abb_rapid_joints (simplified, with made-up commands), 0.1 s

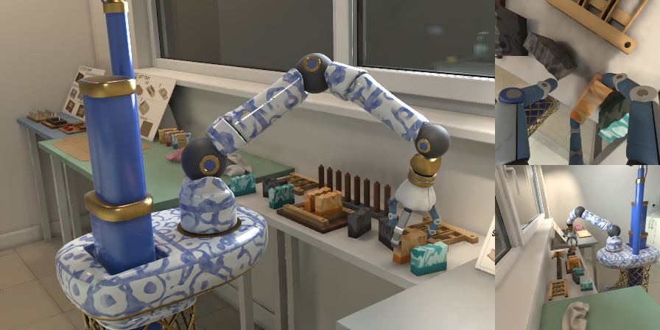R joints 17 53 -50 88 50 78 17, 414 -315 67, 3 31 -95, -12 -94 -31, 80, tips 0 -43 146, 47 22 147, -44 20 146. Torso joints 457. Base. Camera -615 -1195 627, 53 80 -27, 82 -57 -5
MoveAbsJ [16.9,52.7,-49.9,88.2,49.9,77.8,17.0], v10, fine, tool0;
g_MoveTo 79.7;
Set_thumb [0.0,-43.0,145.9];
Set_index [46.9,22.3,146.6];
Set_middle [-44.1,20.3,146.4];
Set_torso [457.4];
Set_base [0.0,0.0,0.0];

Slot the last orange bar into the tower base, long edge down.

MoveAbsJ [15.3,49.3,-51.3,88.3,47.7,80.0,19.0], v150, fine, tool0;
g_MoveTo 84.6;
Set_thumb [0.0,-50.0,146.3];
Set_index [41.9,25.5,146.6];
Set_middle [-45.1,26.4,146.4];
